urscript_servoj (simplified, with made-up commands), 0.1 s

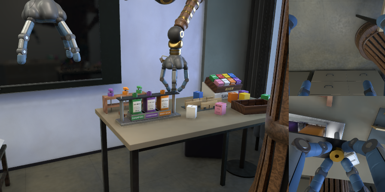R joints 58 85 -147 113 53 -43 -124, 442 -364 150, 0 0 -100, -95 -31 0, 34, tips 0 -27 179, 27 0 179, 0 26 179, -27 0 179. L joints -50 57 86 104 -58 -100 48, 651 265 360, 0 0 -100, 13 -99 0, 195, tips 0 110 179, 110 0 179, 0 -110 179, -110 0 179. Torso joints 654. Base. Camera -4 834 418, 45 -86 -24, -89 -46 0
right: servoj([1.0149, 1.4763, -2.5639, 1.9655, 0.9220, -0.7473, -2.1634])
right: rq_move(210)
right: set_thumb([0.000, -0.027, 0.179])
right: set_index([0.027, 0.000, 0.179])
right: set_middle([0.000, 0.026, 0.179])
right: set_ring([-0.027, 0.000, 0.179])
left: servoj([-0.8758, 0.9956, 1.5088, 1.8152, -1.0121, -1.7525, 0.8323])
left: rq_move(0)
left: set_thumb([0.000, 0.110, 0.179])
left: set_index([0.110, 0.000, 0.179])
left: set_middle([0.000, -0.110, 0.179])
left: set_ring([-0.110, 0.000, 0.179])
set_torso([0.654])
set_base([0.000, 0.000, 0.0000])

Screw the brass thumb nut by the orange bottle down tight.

right: servoj([1.0149, 1.4769, -2.5622, 1.9669, 0.9235, -0.7479, -2.1994])
right: rq_move(237)
right: set_thumb([0.000, -0.022, 0.179])
right: set_index([0.022, 0.000, 0.179])
right: set_middle([0.000, 0.020, 0.179])
right: set_ring([-0.021, 0.000, 0.179])
left: servoj([-0.8758, 0.9960, 1.5081, 1.8161, -1.0128, -1.7535, 0.8318])
set_base([0.000, 0.000, -0.0003])
